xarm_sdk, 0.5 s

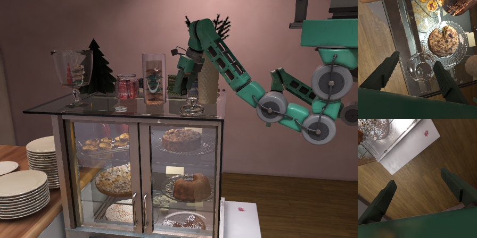R 358 -180 628, 5 7 -100, 14 -99 -6, 104. L 520 364 867, 37 3 -93, 6 -100 0, 78. Base. Camera -251 1297 1081, 62 -73 -27, -76 -65 0
right.set_servo_cartesian([358.3, -180.3, 628.1, -176.5, -3.5, 7.7])
right.set_gripper_position(850)
left.set_servo_cartesian([520.0, 364.2, 866.5, -179.8, -21.8, 3.4])
left.set_gripper_position(637)
base.move(0.0, 0.0, 0.0)

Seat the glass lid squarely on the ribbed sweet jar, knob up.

right.set_servo_cartesian([358.3, -180.4, 628.2, -176.5, -3.5, 7.7])
left.set_servo_cartesian([515.9, 353.1, 867.4, -179.6, -23.7, 5.0])
left.set_gripper_position(515)
base.move(-0.3, -0.1, 0.0)
